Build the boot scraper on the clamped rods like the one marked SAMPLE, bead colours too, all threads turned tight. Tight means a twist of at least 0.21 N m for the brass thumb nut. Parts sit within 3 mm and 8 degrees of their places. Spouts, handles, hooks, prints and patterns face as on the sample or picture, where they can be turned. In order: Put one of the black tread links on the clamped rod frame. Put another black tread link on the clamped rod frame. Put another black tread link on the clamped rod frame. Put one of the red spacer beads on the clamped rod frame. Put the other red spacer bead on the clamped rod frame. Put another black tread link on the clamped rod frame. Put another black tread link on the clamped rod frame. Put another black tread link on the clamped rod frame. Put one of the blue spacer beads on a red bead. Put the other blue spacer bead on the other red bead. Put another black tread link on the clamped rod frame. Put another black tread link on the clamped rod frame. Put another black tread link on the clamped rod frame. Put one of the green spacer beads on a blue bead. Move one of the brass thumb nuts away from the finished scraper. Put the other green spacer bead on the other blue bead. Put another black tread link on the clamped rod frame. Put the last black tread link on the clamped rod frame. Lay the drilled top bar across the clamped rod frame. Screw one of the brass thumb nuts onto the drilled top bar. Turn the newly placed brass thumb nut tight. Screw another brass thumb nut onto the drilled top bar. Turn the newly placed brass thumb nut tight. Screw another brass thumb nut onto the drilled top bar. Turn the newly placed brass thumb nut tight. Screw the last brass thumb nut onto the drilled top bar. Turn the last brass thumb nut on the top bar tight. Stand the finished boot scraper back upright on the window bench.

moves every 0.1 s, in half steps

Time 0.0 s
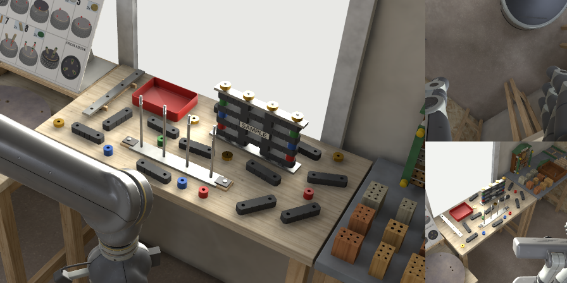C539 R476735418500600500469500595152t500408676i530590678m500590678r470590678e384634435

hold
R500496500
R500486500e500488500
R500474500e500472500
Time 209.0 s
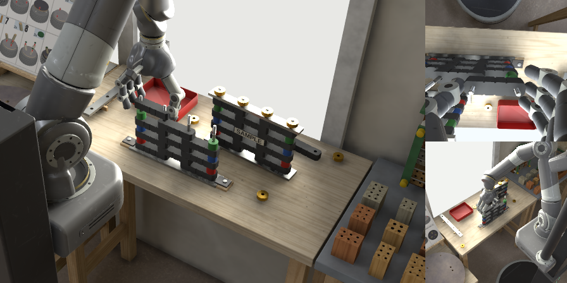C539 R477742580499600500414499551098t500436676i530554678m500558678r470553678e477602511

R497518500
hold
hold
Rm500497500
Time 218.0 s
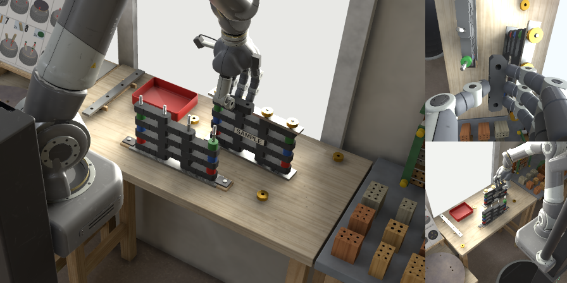C539 R524726568507599512551486585020t500479674i530522677m500522677r470522677e473597499

R404502464498498501500
R423508469
R446518477
R471518487501498502500
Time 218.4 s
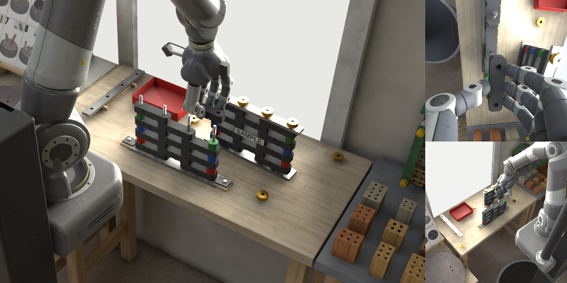C539 R509728562507599512550486585020t500479674i530522677m500522677r470522677e462592495

R489508495
hold
R501500502498500501500
hold
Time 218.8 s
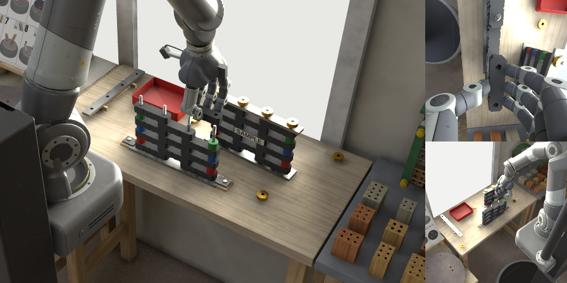C539 R508729561507599512550486586020t500479674i530522677m500522677r470522677e462592495

hold
R498508501
R498516504498500501500
R500516503
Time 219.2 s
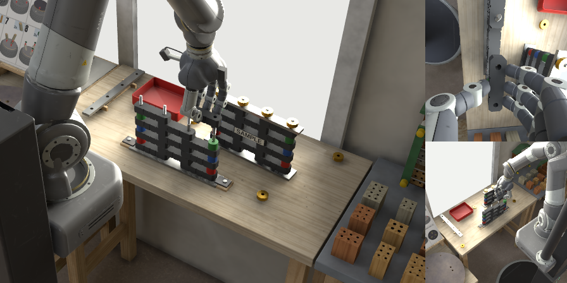C539 R508731562506599511550487586020t500479674i530522677m500522677r470522677e464593496

R501512502
R500512497
R500512497
R500506500
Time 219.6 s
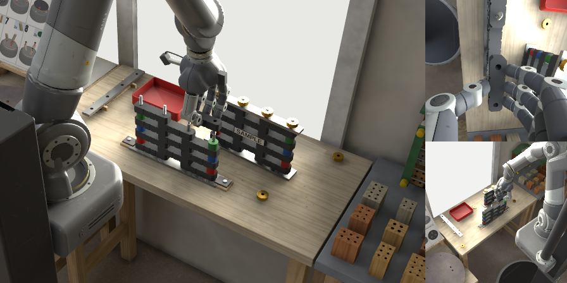C539 R508734562506599511550487586020t500479674i530522677m500522677r470522677e466594498

hold
hold
hold
R500526500e523510508
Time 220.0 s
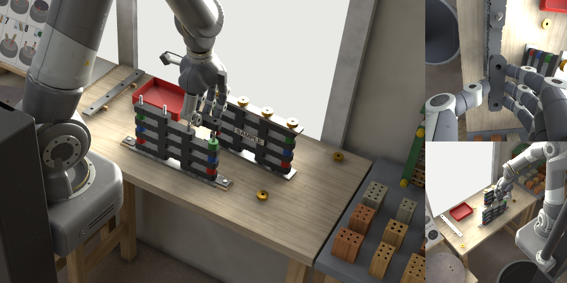C539 R508735562506599511550487586020t500479674i530522677m500522677r470522677e466594498

R500550500
R500552500
R500538500
R499518498
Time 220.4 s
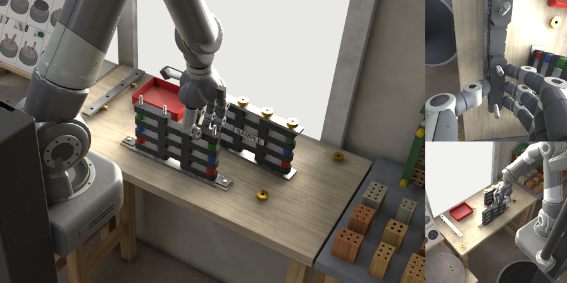C539 R508745562506599511550487586020t500479674i530522677m500522677r470522677e473597502

hold
hold
Rt500515494i500491497m500492498r500491497
Rt500506498i500496499m500497499r500496499
Rt500499500i500501500m500501500r500501500
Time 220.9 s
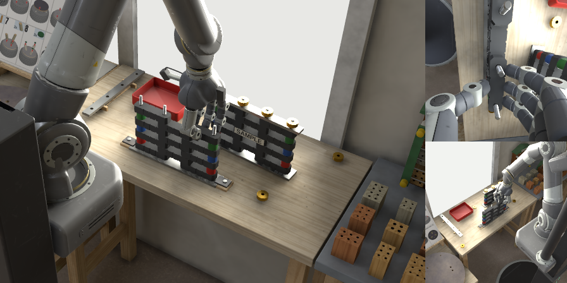C539 R508745562506599511550487586020t500478674i530522677m500522677r470522677e473597502

Rt500498500i500502500m500502500r500502500
Rt500498500i500503500m500503500r500503500
hold
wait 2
R500498500t500497500i500501500m500501500r500502500
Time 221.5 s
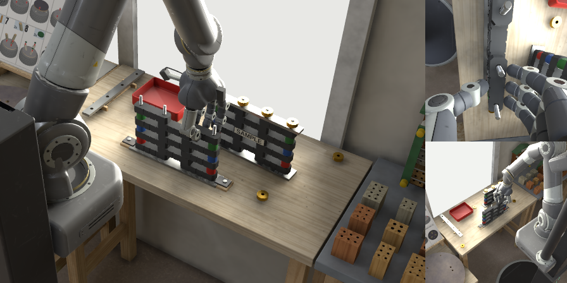C539 R508745562506599511550487586026t500476674i530525677m500525677r470525677e473597502

R500470500500496500500t500496501i500502501m500502501
R500434500500492500500t500495502r500502501
R493406510498484501500i500502501
R482398523497474502500
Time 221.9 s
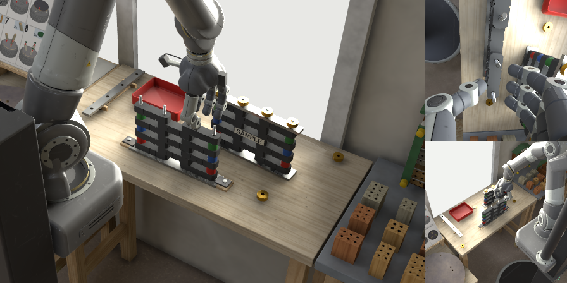C539 R507732563505599511544487589032t500471676i530527678m500527678r470527678e466593496

R462430553497466502500m500501500
R442476580496460501500t500499500
R432514594496456501500
R431534595497454502500
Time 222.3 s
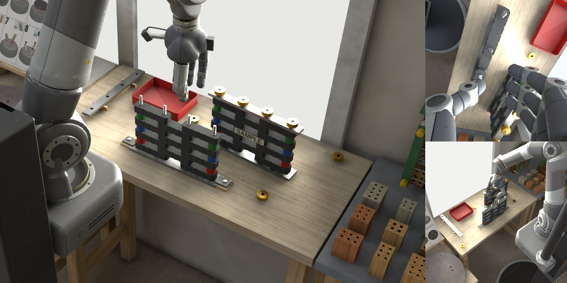C539 R496724578502600509516491598034t500470676i530528678m500528678r470528678e465594500

R428542592497452502500
R428542592497450500500
R428542592497448500500
R430540591497448500500
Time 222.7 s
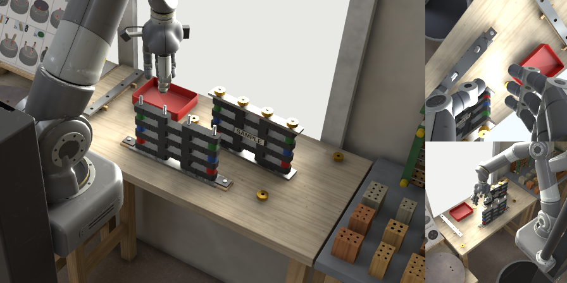C539 R480733598498600506477494597035t500470676i530528678m500528678r470528678e473603517

R432540590499448498500
R430540591499450498500
R428542592499452498500
R428542592499454498500
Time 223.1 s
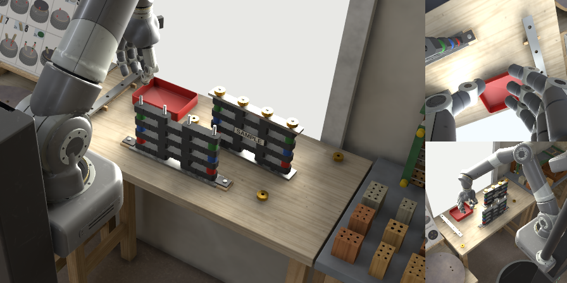C539 R464743619498600502442497581035t500470676i530528678m500528678r470528678e475616537

R430542591500456497500e485574581
R432544587500460497500
R442556577500466497500
R451566565500472497500
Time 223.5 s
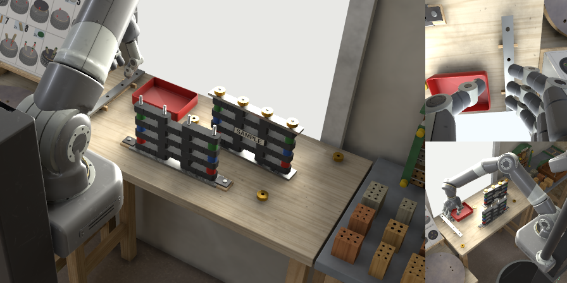C539 R449753638499600499420500559035t500470676i530528678m500528678r470528678e469634555

R468566541502480499500
R484556519503488500500
R498534507
hold
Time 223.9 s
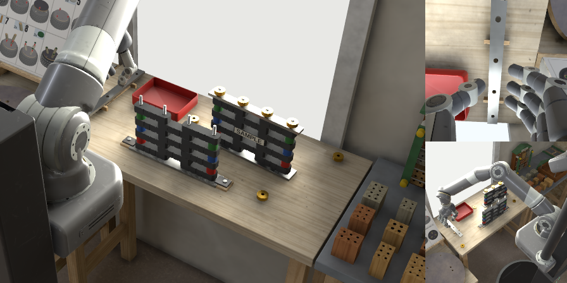C539 R444766644500600499414500550035t500470676i530528678m500528678r470528678e466645562

R503500500502500499500
hold
hold
R502514499
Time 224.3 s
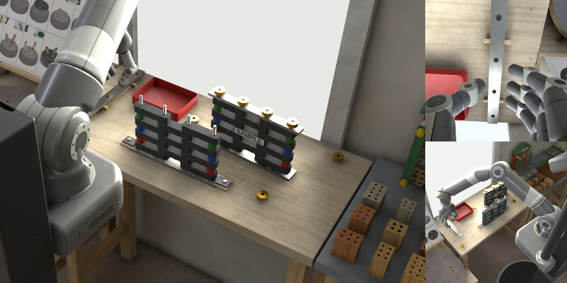C539 R445766644500600500414500550035t500470676i530528678m500528678r470528678e466645562

R503530498
R502538499
R500536500
R499530498
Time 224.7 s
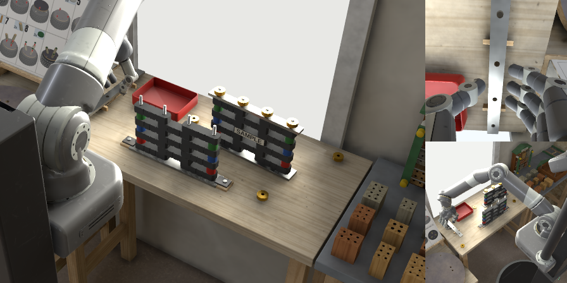C539 R445773644500600500414500550035t500470676i530528678m500528678r470528678e466649564

R500520500
R500510500
hold
hold
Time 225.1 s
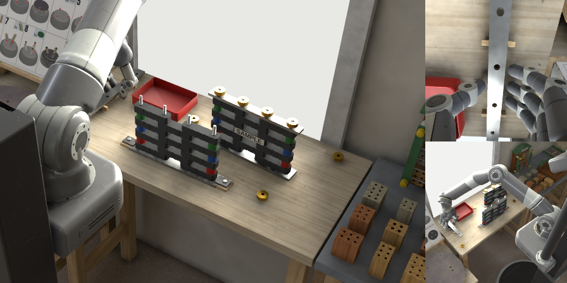C539 R445776644500600500414500550035t500470676i530528678m500528678r470528678e466651565

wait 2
Rt500505500i500495500m500495500r500495500
hold
Rt500505500i500495500r500495500
Rt500505500i500495500m500495500r500495500
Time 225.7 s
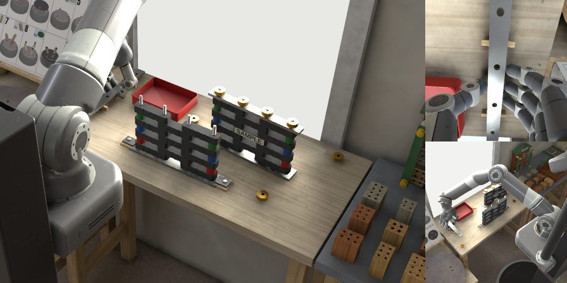C539 R445776644500600500414500550026t500474676i530523678m500524678r470523678e466651565

Rt500505500i500496500m500495500r500496500
Rt500506498i500497499m500498499r500497499
Rt500514494i500493497m500495497r500493497
Rt500517493i500492497m500493497r500492497
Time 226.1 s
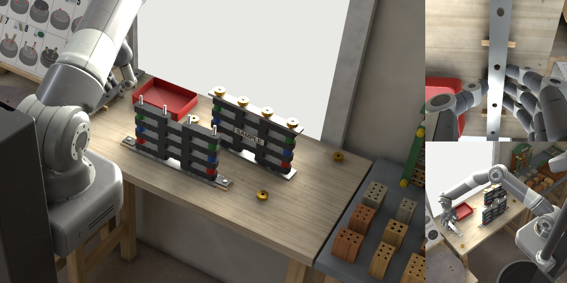C539 R445776643500600500414500550021t500477676i530521678m500521677r470521678e466651565

R502486499t500514494i500493497m500494498r500493497
R504454495t500515494i500491497m500492498r500491497
R511424485
R526406461t500516494i500490497r500490497
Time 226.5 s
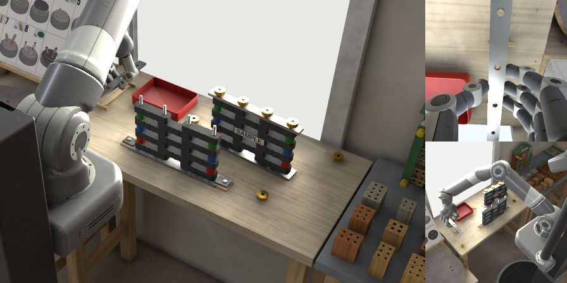C539 R447765641500600500414500550021t500477675i530521678m500521678r470521678e467644562

R540410439e535416440
R552424425
R556438417498504501500
R556444414498514501500
